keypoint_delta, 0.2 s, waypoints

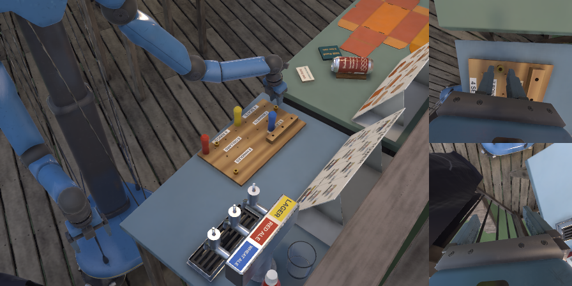R -425 1191 638, 0 100 0, 84 0 54, 94. L 224 1272 1335, 15 98 13, 67 0 -75, 30. Base. Camera 1341, -3 76 65, 100 4 0

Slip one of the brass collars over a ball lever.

R500501500 L501502501500500502500500502 B500501500
